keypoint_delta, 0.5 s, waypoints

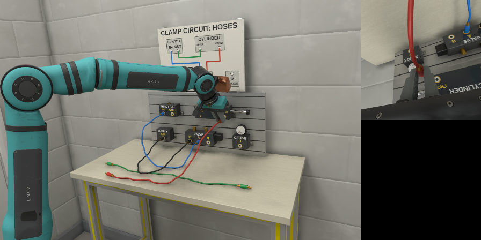R 145 298 1116, 36 80 48, -80 0 60, 12. Camera 500, -2 25 97, 100 7 0

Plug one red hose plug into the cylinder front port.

R513507538477495525493495506
